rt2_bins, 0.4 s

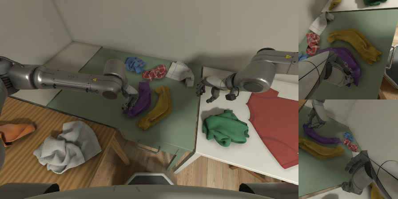R 503 -263 904, 0 0 -100, 84 54 0, 34, tips 14 26 134, 25 76 136, 7 76 135, -12 76 131. L 487 114 834, -29 35 -89, -57 69 45, 0, tips 17 -42 135, 26 -55 136, 6 -53 136, -11 -51 131. Base. Head 0 53. Camera 129 -1 1390, 59 0 -80, 0 -100 0

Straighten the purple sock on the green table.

0 128 128 128 128 128 128 171 128 128 128 128 128 128 128 128 128 128 128 128 138 116 123 168 161 132 255 128 128 128 128 128 128 128 128 128 128 128 128 128 128 128 128 128
